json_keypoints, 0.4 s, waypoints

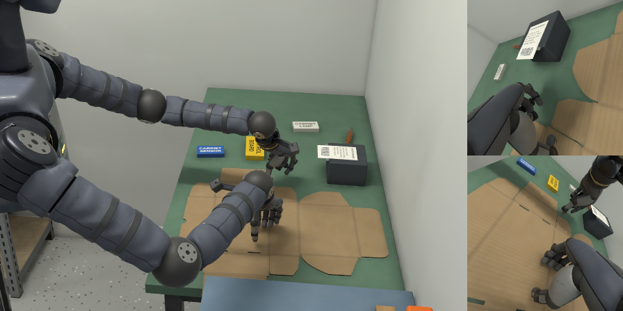R 569 23 832, 0 -2 -100, 43 90 -2, 45, tips 15 17 124, 21 77 125, 4 77 125, -12 77 122, -27 79 110. L 680 236 841, -13 4 -99, -82 -56 8, 37, tips 15 -11 112, 15 -83 113, 6 -43 74, -10 -40 66, -21 -39 60. Base. Camera 240 -1197 1785, 18 84 -50, 98 -20 2
{"right": {"points": [569.4, 24.7, 952.1, 554.9, -6.6, 832.6, 583.1, 52.3, 831.6], "thumb": [15.2, 16.7, 124.5], "index": [21.0, 77.0, 125.4], "middle": [4.1, 77.0, 125.4], "ring": [-12.4, 77.1, 121.7], "little": [-27.4, 79.4, 109.6]}, "left": {"points": [695.3, 231.4, 959.7, 656.8, 220.0, 843.1, 703.4, 251.8, 838.4], "thumb": [15.2, -11.3, 112.3], "index": [15.1, -82.6, 113.2], "middle": [6.0, -43.3, 73.9], "ring": [-10.1, -39.8, 66.0], "little": [-21.2, -38.9, 59.7]}, "base": [0.0, 0.0, 0.000]}

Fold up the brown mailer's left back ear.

{"right": {"points": [569.2, 23.3, 937.8, 554.7, -7.8, 818.3, 582.7, 50.7, 817.3], "thumb": [15.3, 17.2, 124.4], "index": [20.9, 77.6, 125.4], "middle": [4.1, 76.3, 125.4], "ring": [-12.4, 76.9, 121.7]}, "left": {"points": [695.6, 231.5, 959.4, 657.1, 219.8, 842.8, 704.0, 251.8, 838.0], "thumb": [15.5, -11.4, 112.4], "middle": [6.0, -43.3, 73.8], "ring": [-9.6, -39.7, 66.3], "little": [-20.7, -38.6, 59.3]}, "base": [0.1, 0.0, 0.000]}
